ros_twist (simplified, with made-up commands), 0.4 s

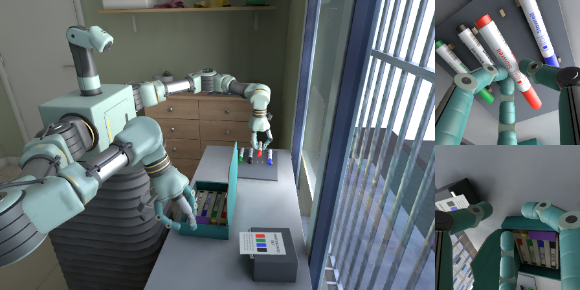R 408 -302 159, 34 0 -94, -66 71 -24, 39, tips 0 -28 146, 24 14 146, -24 14 146. L 573 321 66, 0 0 -100, 100 -3 0, 10, tips 0 23 147, 6 -4 147, -6 -4 146. Base. Camera 573 -820 626, -14 89 -44, 99 15 -2

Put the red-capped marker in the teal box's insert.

right_twist: {linear: {x: -0.001, y: 0.000, z: 0.000}, angular: {x: 0.00, y: 0.00, z: 0.00}}
right_gripper: {position: 0.040}
right_thumb: {thumb_x: 0.000, thumb_y: 0.000, thumb_z: 0.000}
right_index: {index_x: 0.000, index_y: 0.000, index_z: 0.000}
right_middle: {middle_x: 0.000, middle_y: 0.000, middle_z: 0.000}
left_twist: {linear: {x: -0.154, y: -0.149, z: 0.026}, angular: {x: -0.01, y: -0.30, z: 0.00}}
left_gripper: {position: 0.000}
left_thumb: {thumb_x: 0.000, thumb_y: 0.000, thumb_z: 0.000}
left_index: {index_x: 0.000, index_y: 0.000, index_z: 0.000}
left_middle: {middle_x: 0.000, middle_y: 0.000, middle_z: 0.000}
cmd_vel: {linear: {x: 0.000, y: 0.000}, angular: {z: 0.000}}
